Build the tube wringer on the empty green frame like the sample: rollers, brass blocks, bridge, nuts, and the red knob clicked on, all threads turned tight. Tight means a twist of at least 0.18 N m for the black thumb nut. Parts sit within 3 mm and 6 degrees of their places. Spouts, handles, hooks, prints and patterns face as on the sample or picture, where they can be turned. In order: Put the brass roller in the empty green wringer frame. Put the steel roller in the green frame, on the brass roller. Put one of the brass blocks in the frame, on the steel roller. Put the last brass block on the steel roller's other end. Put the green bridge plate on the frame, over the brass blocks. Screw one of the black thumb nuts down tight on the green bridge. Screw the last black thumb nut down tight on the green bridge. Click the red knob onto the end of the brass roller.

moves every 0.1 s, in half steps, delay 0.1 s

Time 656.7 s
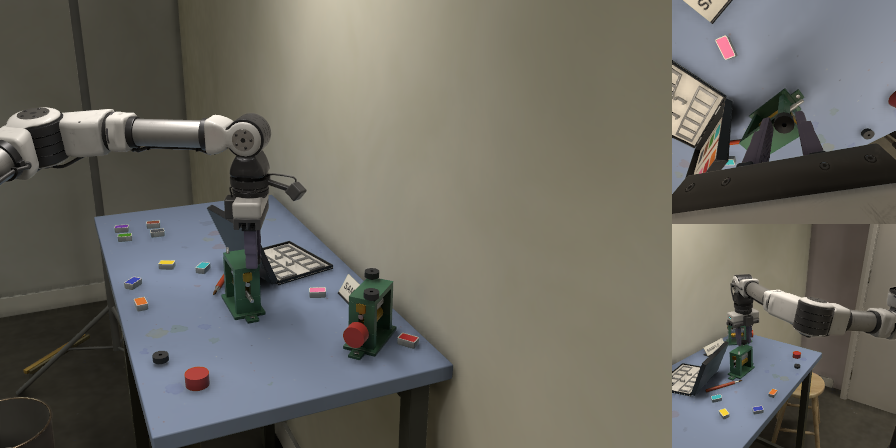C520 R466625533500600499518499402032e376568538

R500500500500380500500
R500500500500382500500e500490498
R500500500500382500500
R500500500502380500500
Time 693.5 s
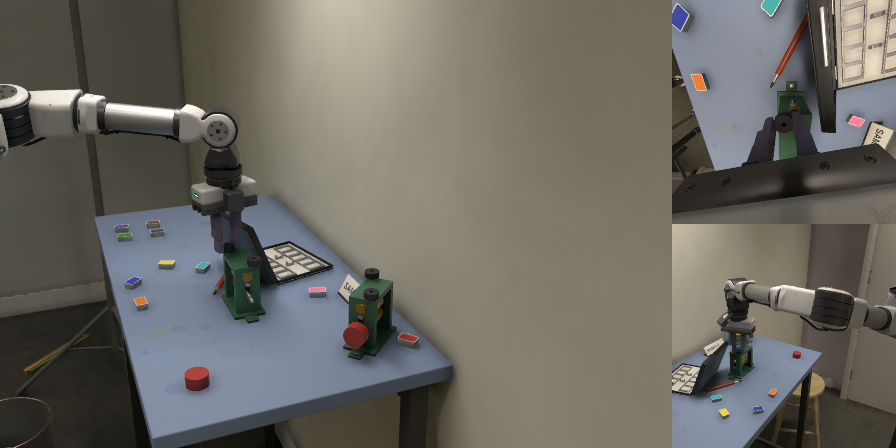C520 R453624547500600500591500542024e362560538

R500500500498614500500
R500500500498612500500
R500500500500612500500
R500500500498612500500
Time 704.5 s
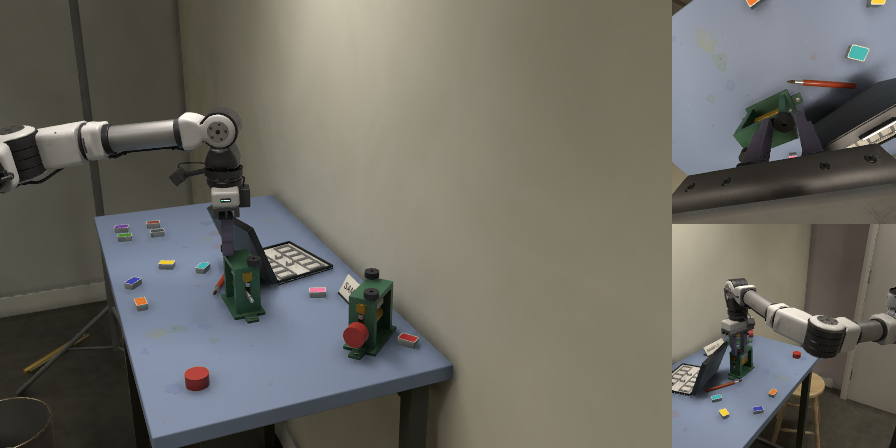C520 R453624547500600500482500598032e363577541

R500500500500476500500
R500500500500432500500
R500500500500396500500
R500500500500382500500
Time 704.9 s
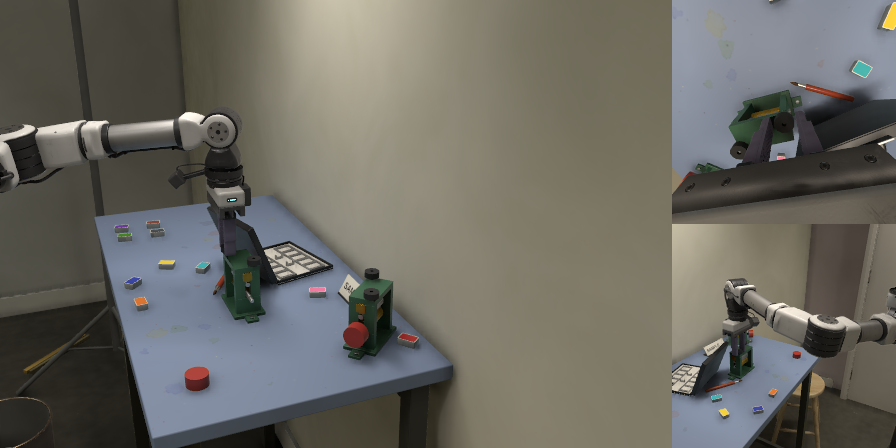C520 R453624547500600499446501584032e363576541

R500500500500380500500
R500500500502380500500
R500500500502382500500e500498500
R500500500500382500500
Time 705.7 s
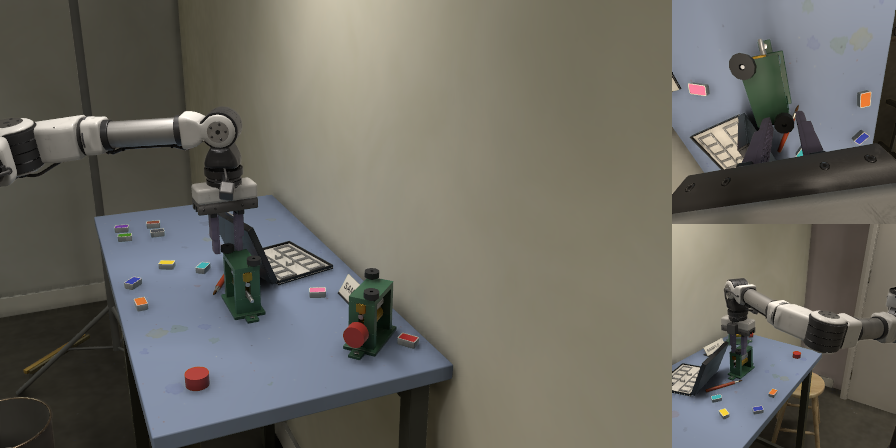C520 R453624547500600499420500440032e362573541

R500500500502380500500
R500500500502380500500
R500500500500380500500
R500498500500382500500
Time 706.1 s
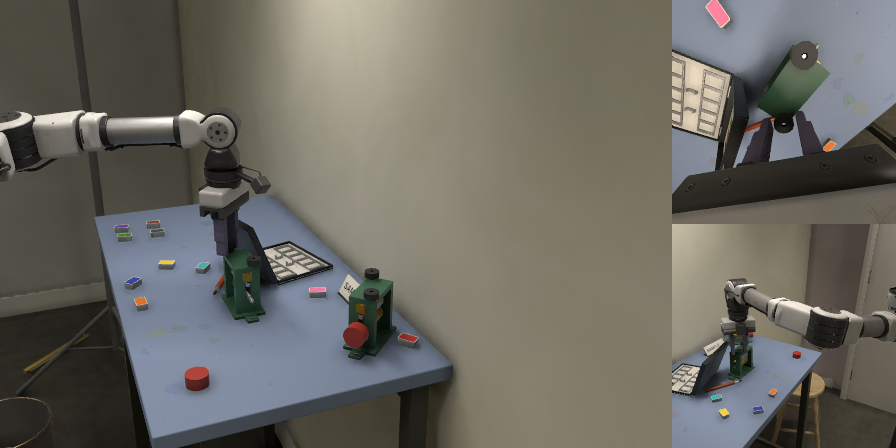C520 R453625547500600499490499401032e362570540

R500500500500382500500
R500500500500382500500
R500500500500380500500
R500498500502380500500
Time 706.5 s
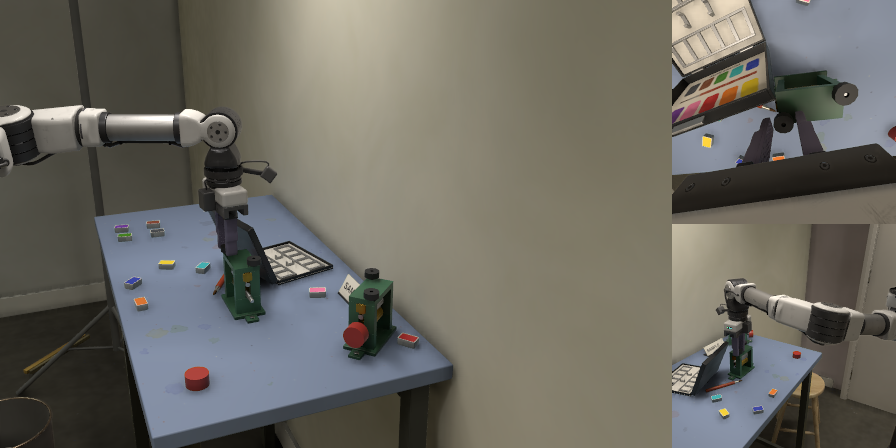C520 R453624547500600499566499425032e362567540

R500500500502380500500
R500500500500382500500
R500500500500382500500e500490498
R500500500500380500500
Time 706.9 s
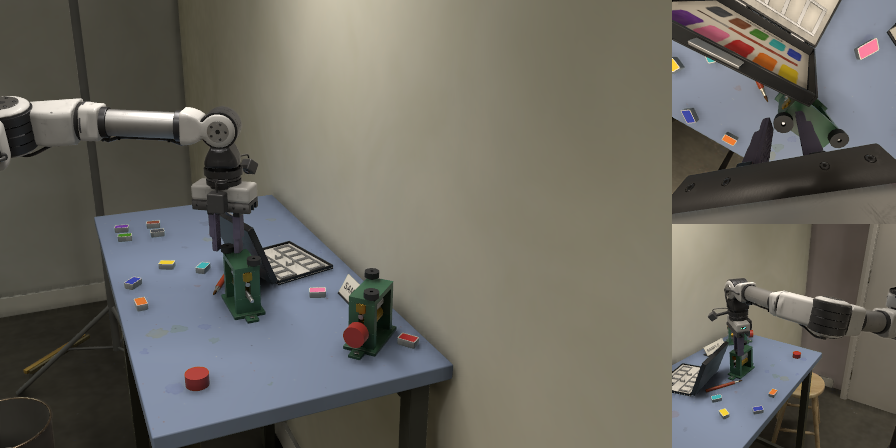C520 R453624547500600499600500497032e362563539

R500500500500380500500
R500500500500382500500
R500500500500382502500
R500500500500380502500
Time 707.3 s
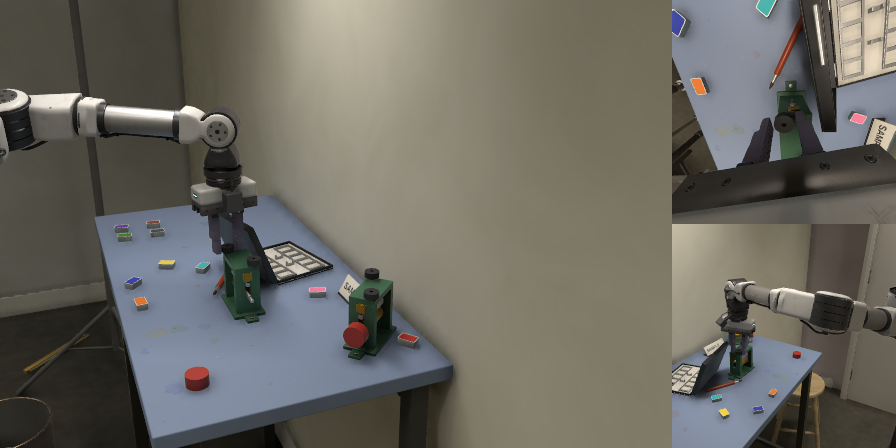C520 R453625547500600499570500571032e362560538

R500498500502404500500
R500498500502450500500
R500500500500486500500
hold
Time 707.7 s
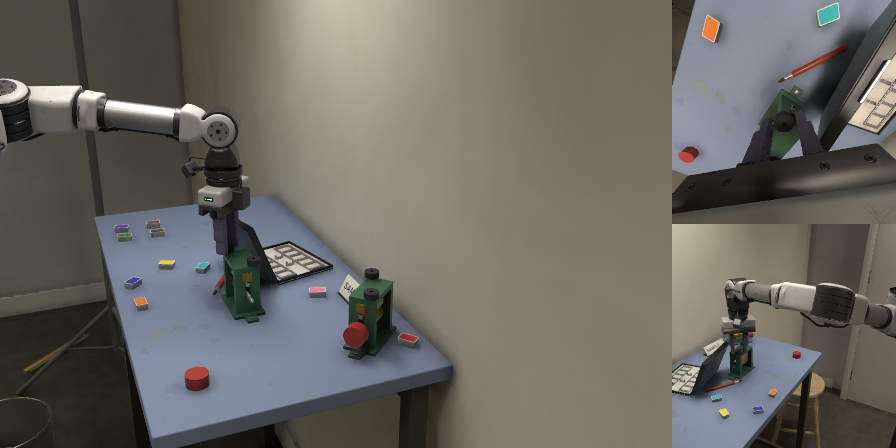C520 R453624547500600500534500594032e363557537

R500500502500500500468
R500500500
hold
hold
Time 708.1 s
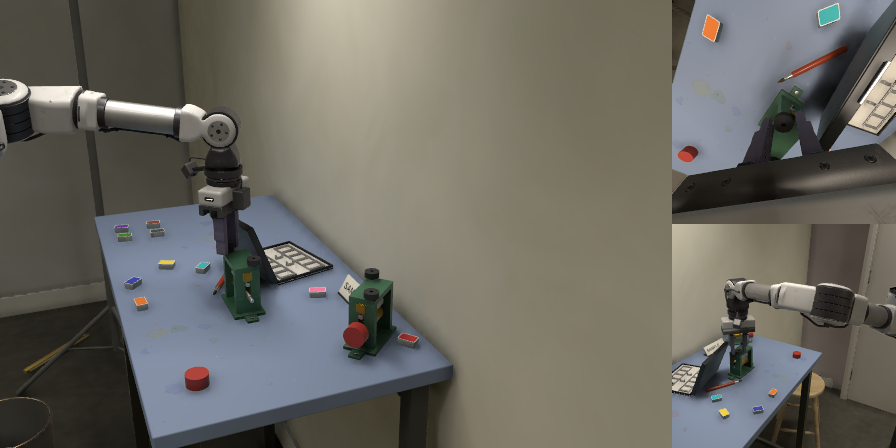C520 R453624547500600500534500594024e363557537

R500500500
hold
R500500500500524500500
R500500500500568500500
R500500500498604500500
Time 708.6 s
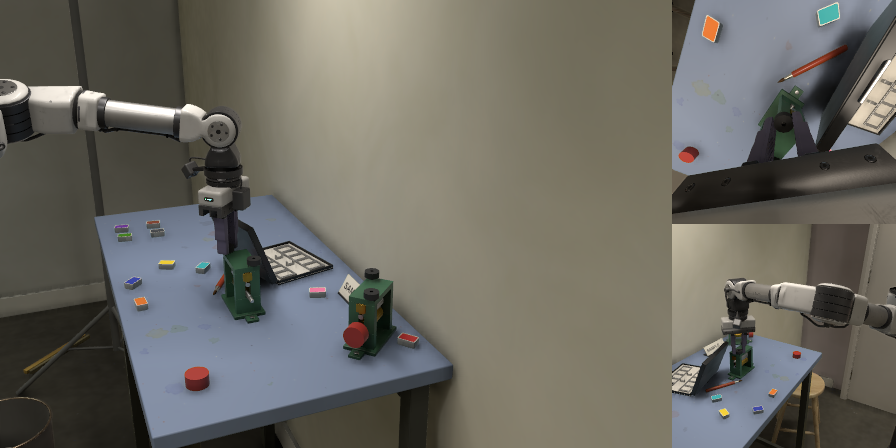C520 R453624547500600500544500590024e363558538

R500500500498618500500
R500500500498618500500
R500500500498618500500
R500500500498620500500
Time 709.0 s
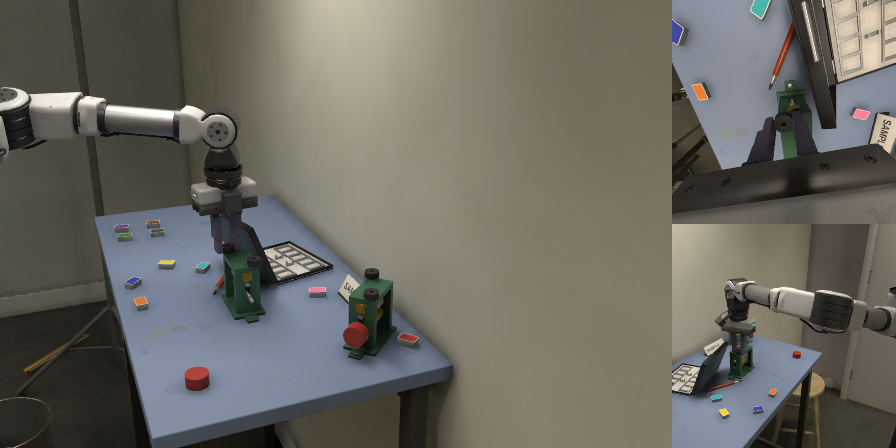C520 R453624547500600500595500532024e362562539

R500500500498620500500e501526506
R500500500498620502500
R500500500498618502500
R500500500498618502500
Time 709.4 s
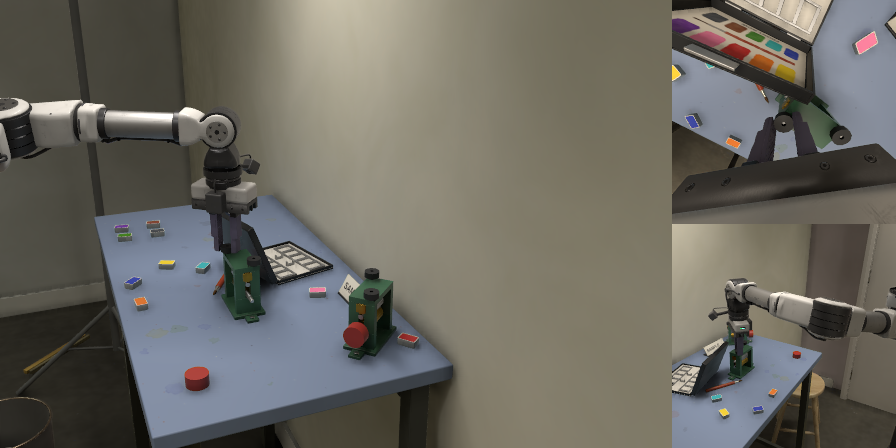C520 R452624547500600500587500451024e362566540

R500500500498620502500
R500500500498620502500
R502500500498620502500
R502500500498620502500
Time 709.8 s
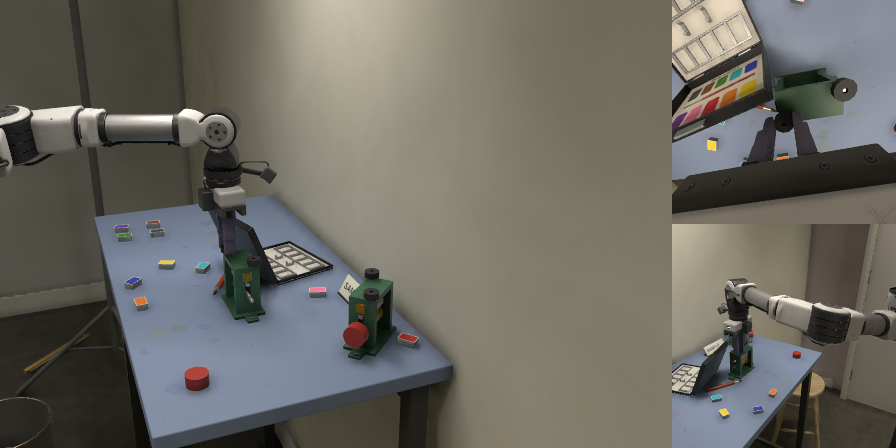C520 R452624547500600500524500403024e362569540

R502500500498620500500
R500502500498618500500
R500502500498618502500
R500502498498620502500
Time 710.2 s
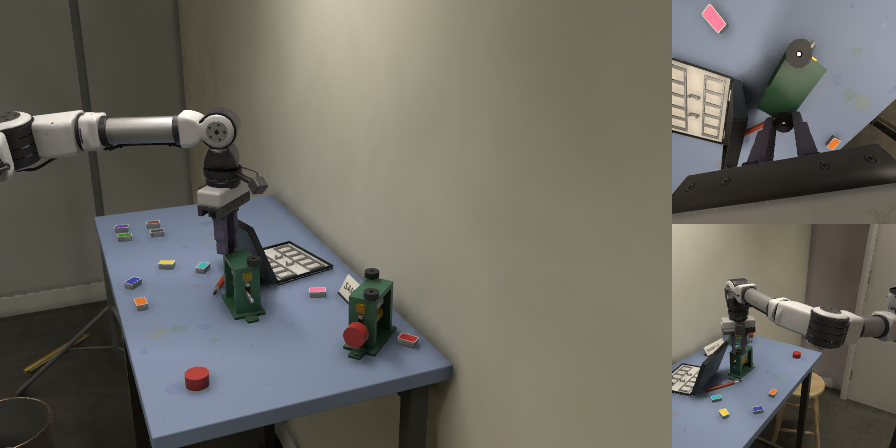C520 R452624547501600500445500416024e362571541

R502502498498620502500
R500502498498620502500
R500502498498618502500e506516501
R500502498498620502500
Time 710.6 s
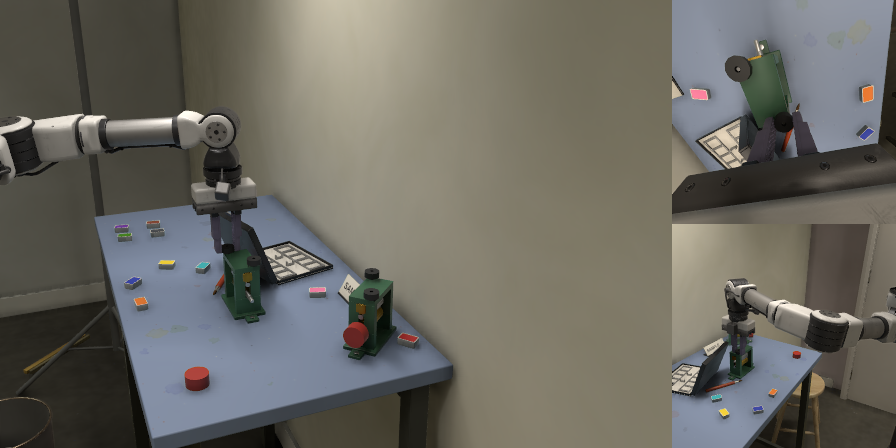C520 R453624547501600500401501483024e362574541

R500502498498620502500
R500502498500620502500
R500502498500618502500
R500502498500620502500
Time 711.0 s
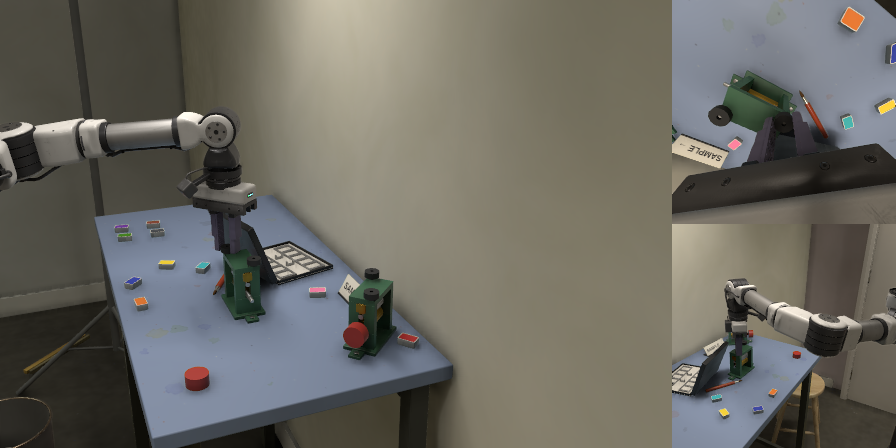C520 R453624547501600500421501561024e362576541

R500502498500620502500
R500502500500594502500
R500502500500550502500
R500502500500516502500
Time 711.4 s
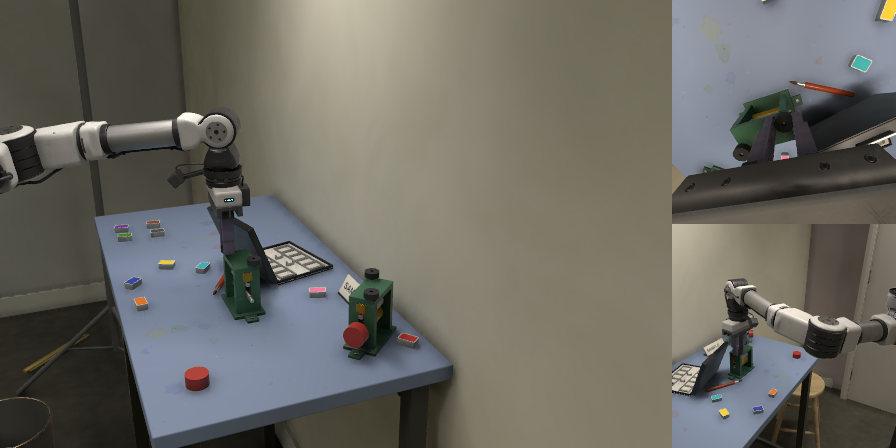C520 R453624547501600499480501598024e362577541

hold
hold
R500502500500500502510
R500502500500500502508
hold
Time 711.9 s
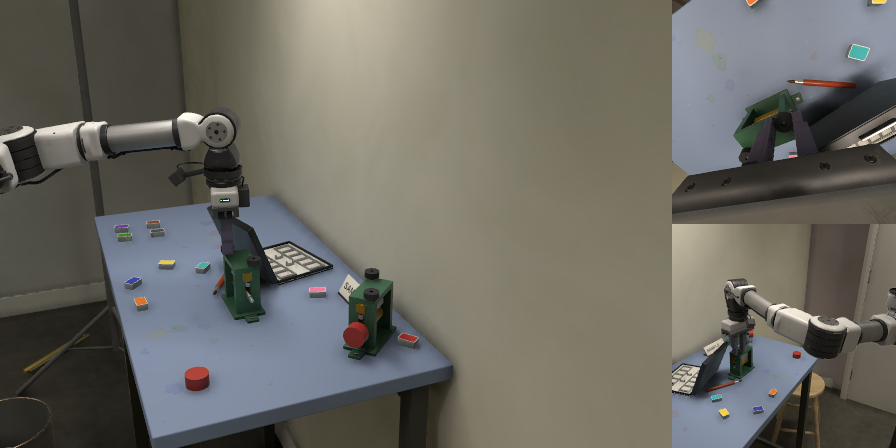C520 R453624547501600499483501598024e362577541

hold
R500500500500492502500
R500498500500460500500
R500498500500426500500
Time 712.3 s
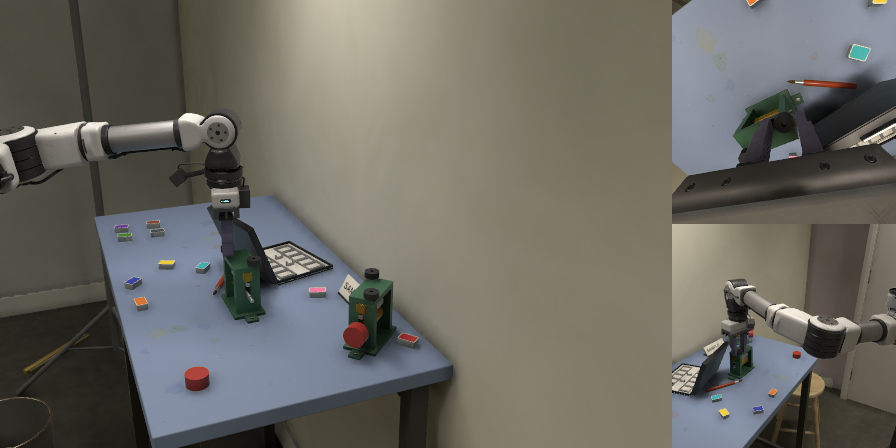C520 R453625547500600499479501598032e363577541

R498500500502404500500
R500500500502400500500e502498500
R500500500500400500500
R500500500500400500500
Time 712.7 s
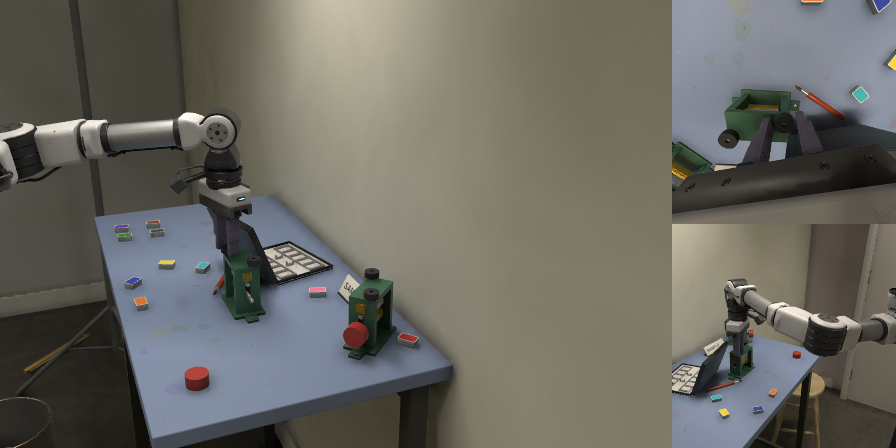C520 R453625547500600500424500565032e363576541

R500500500500398500500
R500498500500398500500
R500500500500398500500
R500500500500400500500
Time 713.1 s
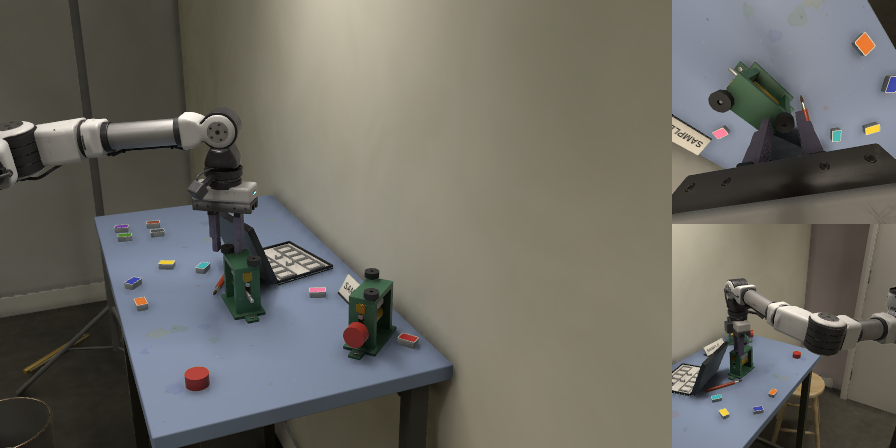C520 R453624547500600499400500501032e362574541

R500500500500400500500
R500500500500406500500
R500500500500438500500
R500500500500474500500
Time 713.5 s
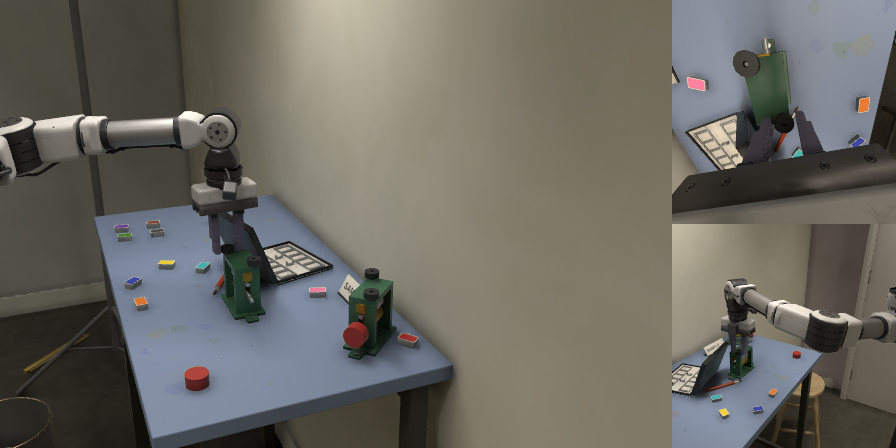C520 R453625547500600499420500439032e362572541

hold
R500500500500500500468
hold
hold
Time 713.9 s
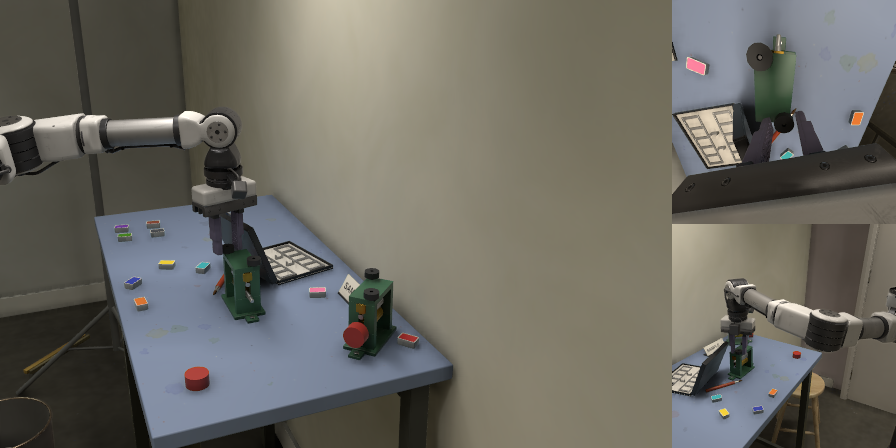C520 R453625547500600499424500435032e362572541

hold
R500500500500506500500
R500500500500536500500
R500500500500572500500
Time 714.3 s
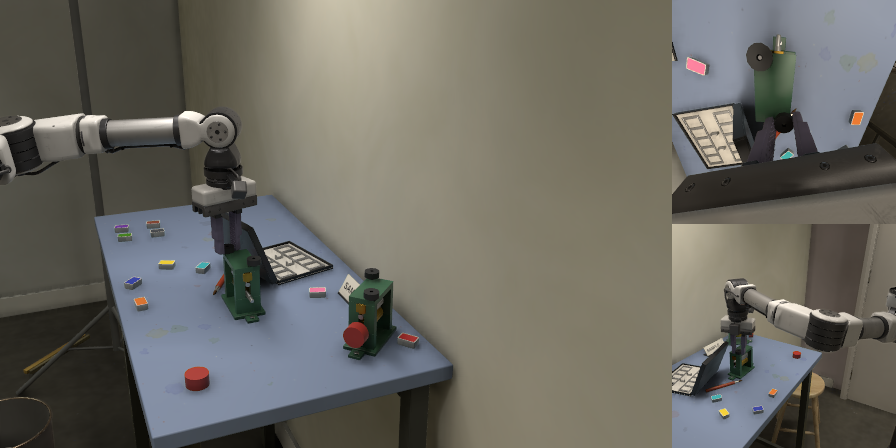C520 R453625547500600499422500438024e362573541

R500500500500592500500
R500500500500596500500
R500500500500596500500
R500500500500596500500
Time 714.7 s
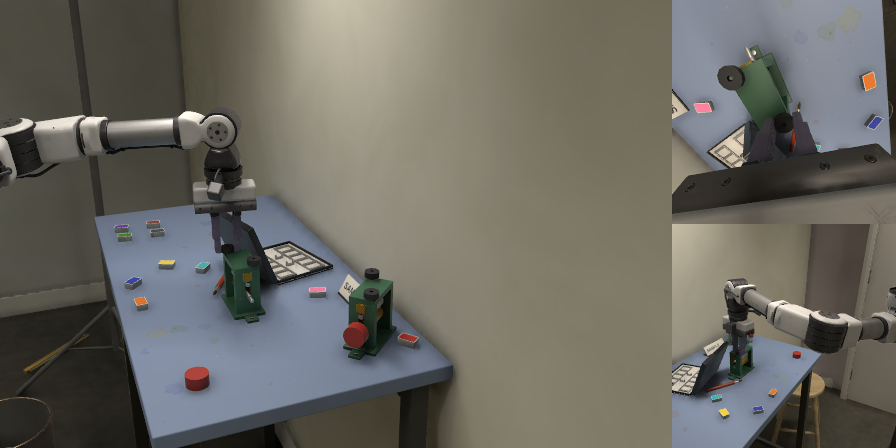C520 R453625547500600499400500495024e362574541

R500500500500598500500
R500500500500592500500
R500500500500562500500
hold
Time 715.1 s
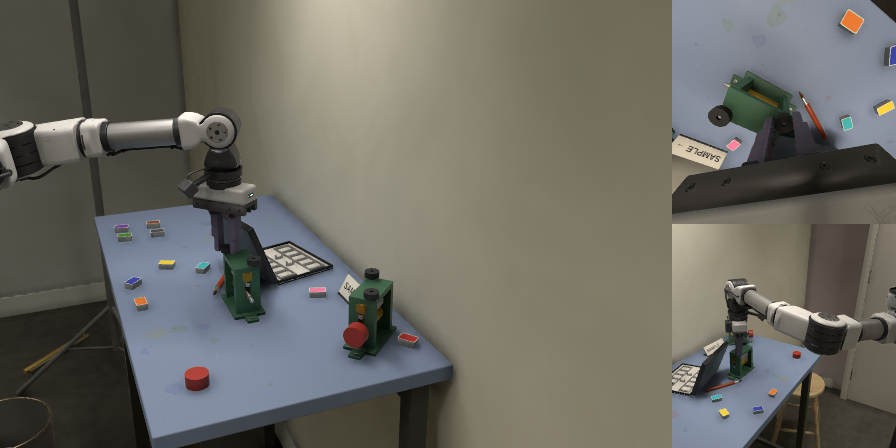C520 R452625547500600500416500554024e362575541

hold
hold
R502500500498504500510
R502500500498504500508
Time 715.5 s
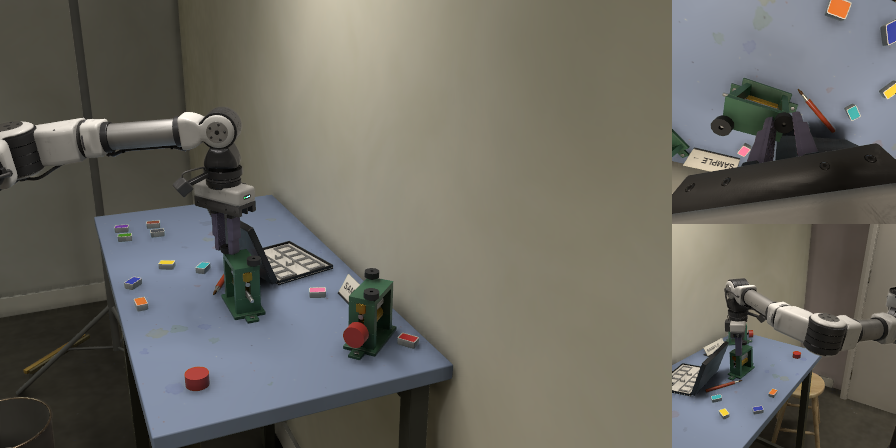C520 R452625547500600500418500558024e362575541

hold
hold
hold
hold
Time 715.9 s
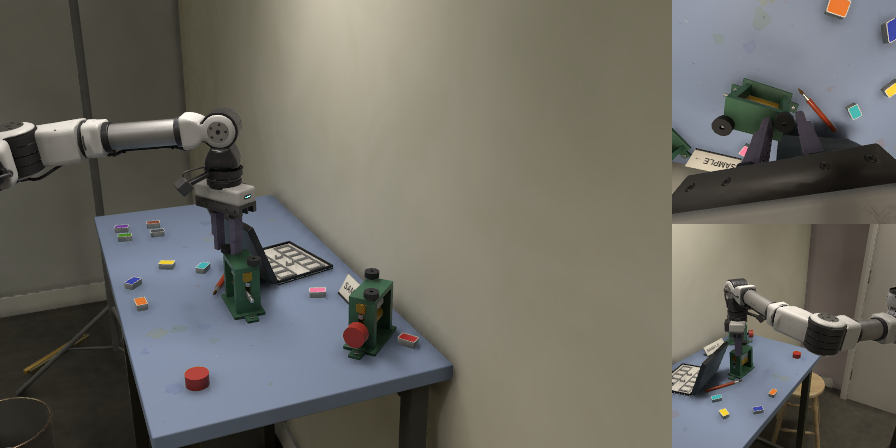C520 R453625547500600499419501559032e363575541

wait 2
R498486500e502500500
R498472498
R498464486497494504500
R495466467490490509500
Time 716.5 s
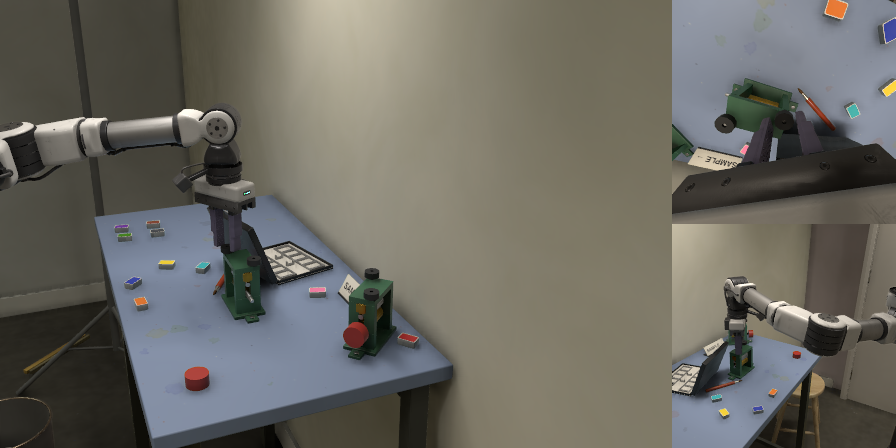C520 R453621547500600499419501559032e363574541

R493472434482482511500e511464494
R489478405475476514500e509466493
R488488387473472514500e511482496
R489498381471474514521
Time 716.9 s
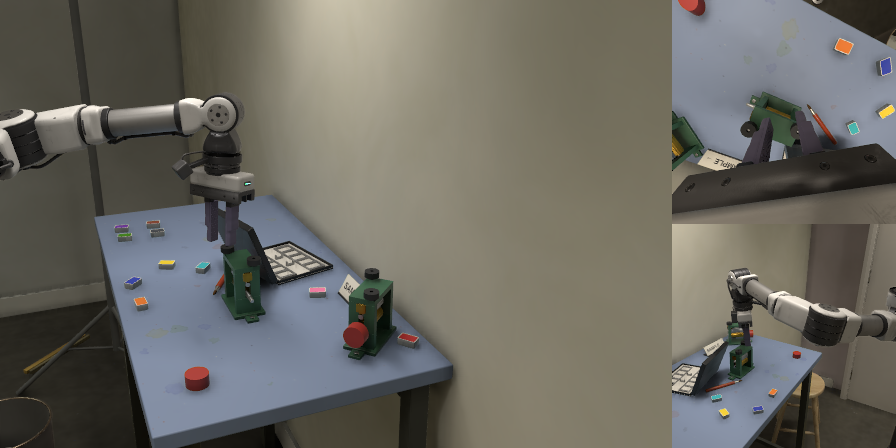C520 R451616532493599486412501547032e365569540

R491508381469472513500
R493518383467472513500
R494530386468472511500
R498540388468472509500
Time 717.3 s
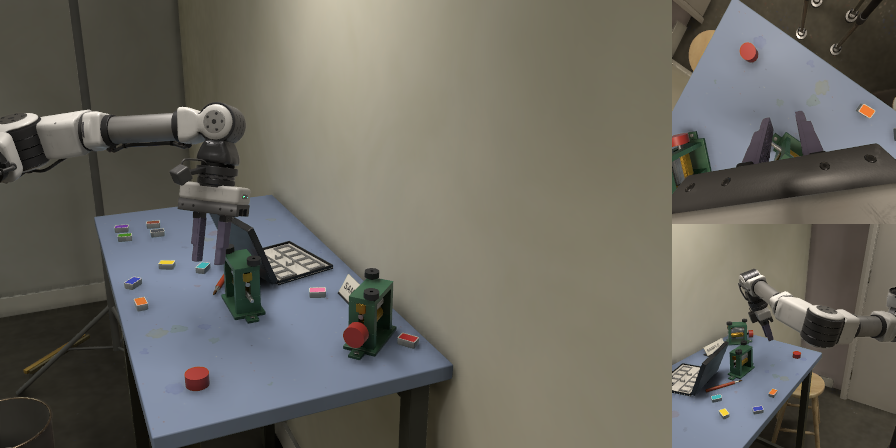C520 R449618509489593464405500530032e366574541

R499550392468472507500
R502556399467472505500
R503558407469474503500
R505554418471476501500
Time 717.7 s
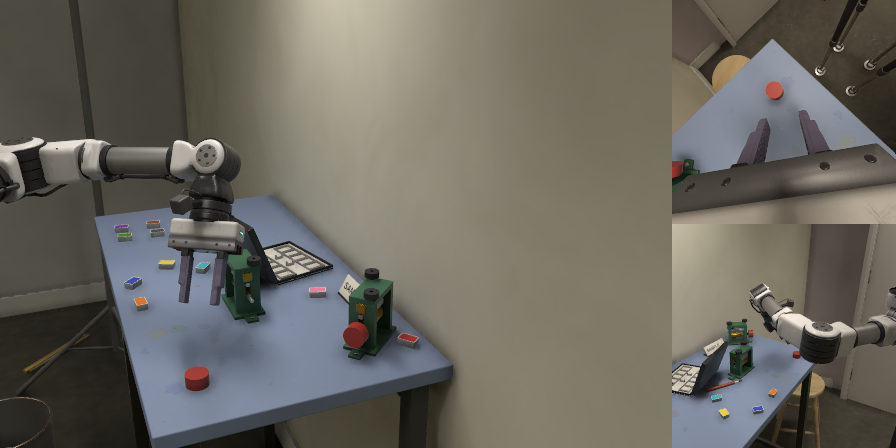C520 R449628488494582444401500511053e364587541

R505548432476480500500
R504540448480482499500e487546496
R504530464486488500500
R502520474490492498500
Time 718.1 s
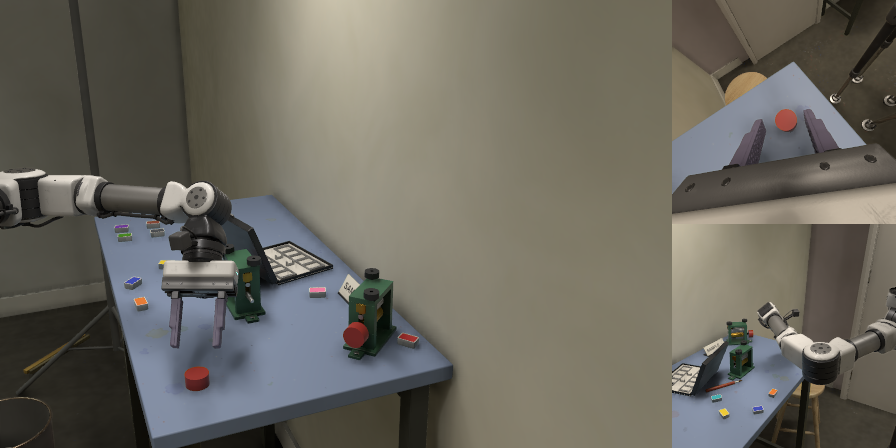C520 R450637475502573431400500497053e362597541

R502512486494496499500
hold
hold
hold
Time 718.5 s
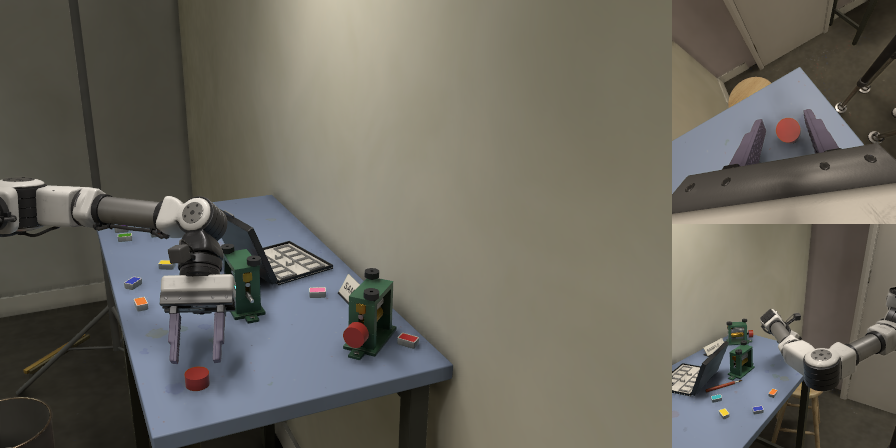C520 R451639473504570429400501495053e361599540

R498516500
R498530500
R498536500
R500530500
R500526500
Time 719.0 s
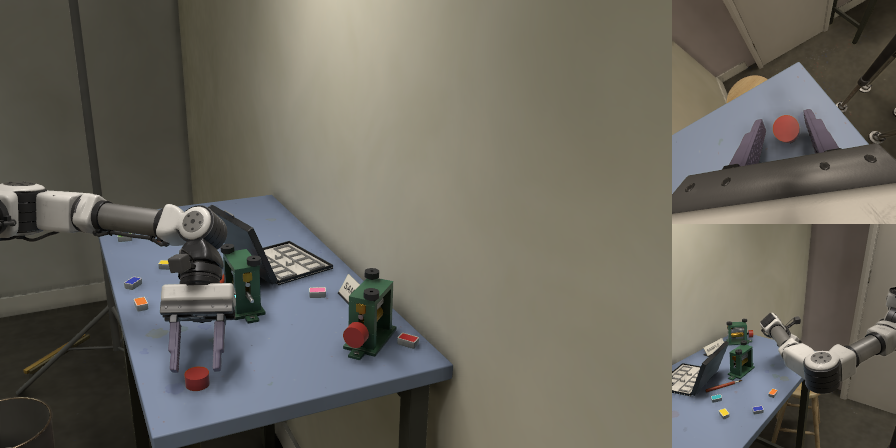C520 R450644473504570429400501495053e361602540

R500520500
R500512500
hold
hold
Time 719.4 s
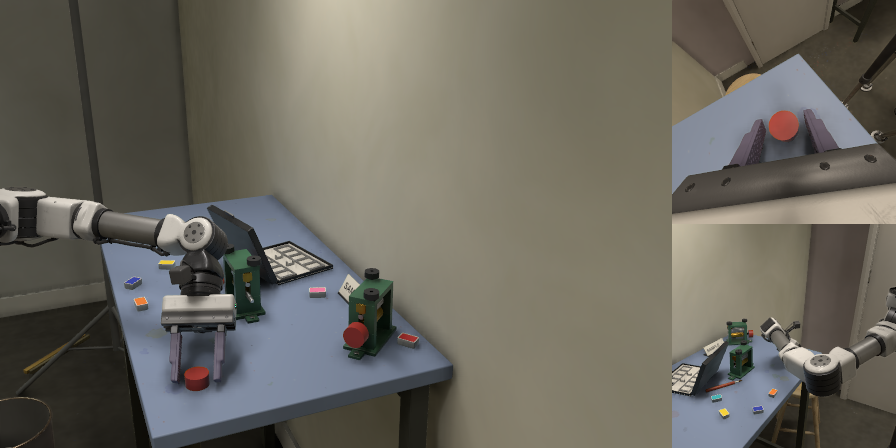C520 R450647473504570429400501495053e361604540

hold
R500500500500500500460
R500500500500500500460
R500500500500500500460
hold
R500500500500500500460
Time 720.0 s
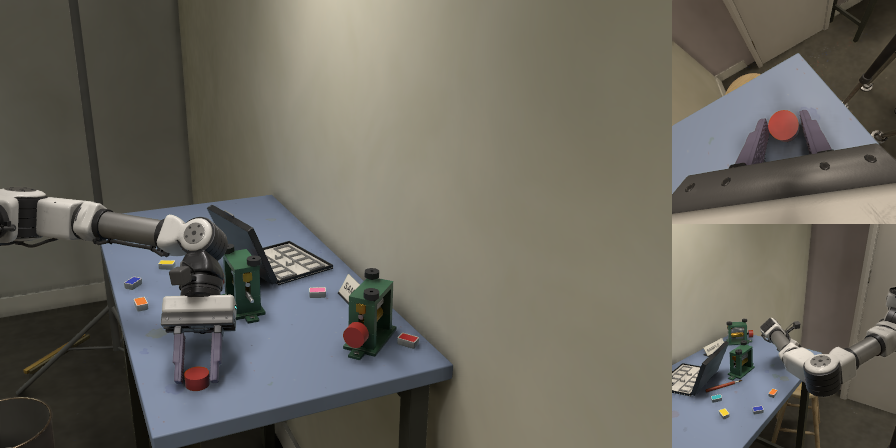C520 R450647473504570429400501495036e361604540

R500500500500500500490
R500500500500500500490
R500500500500500500490
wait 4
R500484502506498501500
R501470504514496500500
R504462511526494502500
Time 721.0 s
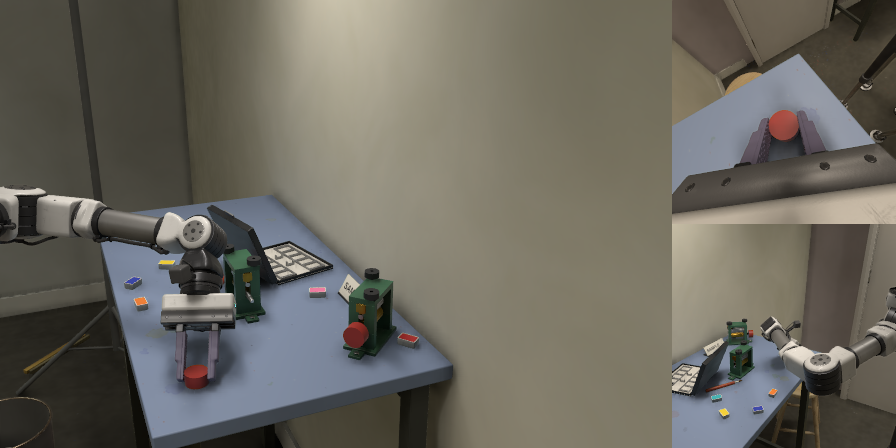C520 R450645473505573432400501494035e361600540

R507466517534492504500
R510468524538492504500
R513472531540492503500
R516476537542492505500
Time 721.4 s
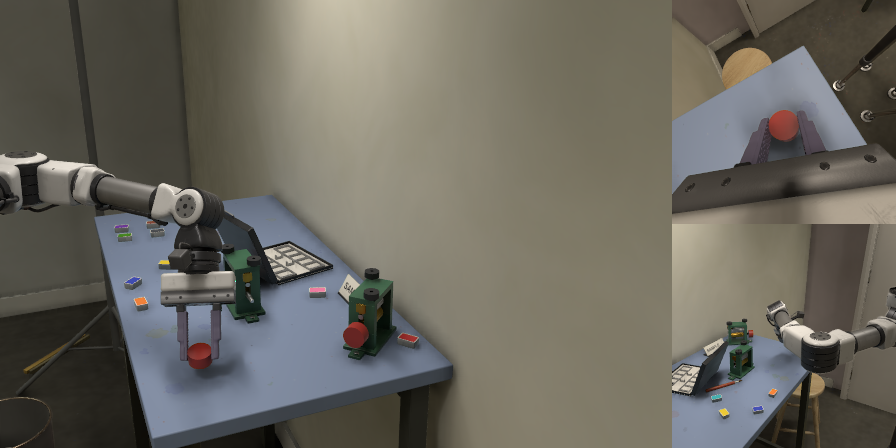C520 R452638478506588452401500488035e366583541

R518482541542490505500
R519486546541490507500
R519490548539490506500
R520492548541492507500
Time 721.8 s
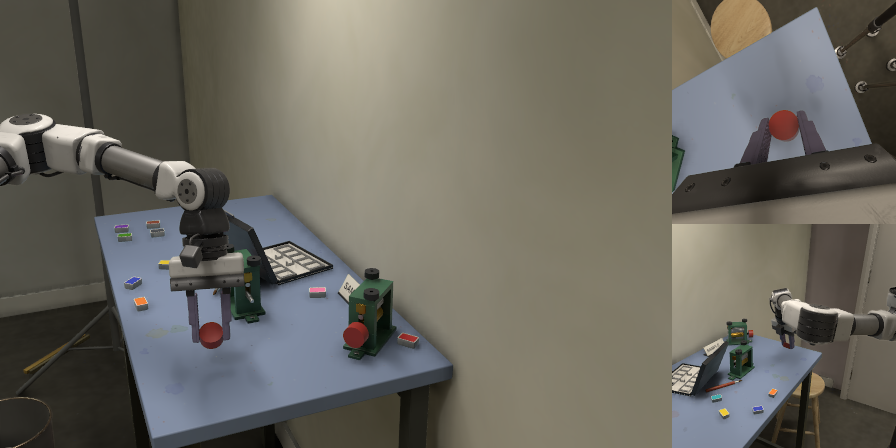C520 R456635486504598479402500482035e373568539

R520494548541492507500
R520496548541492509500
R519498548539490508500
R519496548539490510500e551482476
